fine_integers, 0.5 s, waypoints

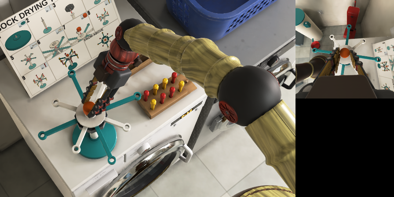R 658 -7 277, 12 49 -86, 97 -26 -1, 36. Base. Camera 253 343 1496, 22 -35 -91, -78 -62 5
65755,-734,27722,-21843,-16711,-5783,3558,0,0,0

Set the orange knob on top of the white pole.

65671,-722,27195,-21936,-16746,-5842,2604,-76,-2,0
